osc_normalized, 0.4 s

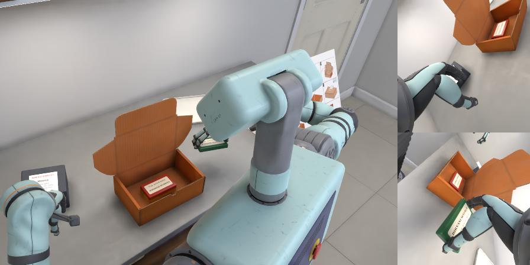R 368 -343 910, 12 -11 -99, 53 85 -3, 81, tips 13 -15 101, 18 93 102, 4 92 104. L 441 176 952, 0 0 -100, -71 70 0, 50, tips 12 -8 104, 18 -71 105, 4 -71 105. Base. Camera -72 421 1669, 42 -65 -63, -79 -61 10

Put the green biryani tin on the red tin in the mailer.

[0.082, 0.558, 0.008, 0.006, -0.038, 0.267, -1.00, -0.001, -0.007, 0.000, 0.000, 0.000, 0.000, 0.000, 0.000, 0.000, 0.000, 0.002, 0.000, 0.000, 0.000, 0.000, -0.25, 0.000, 0.000, 0.000, 0.000, 0.000, 0.000, 0.000, 0.000, 0.000, 0.000, 0.000, 0.000]
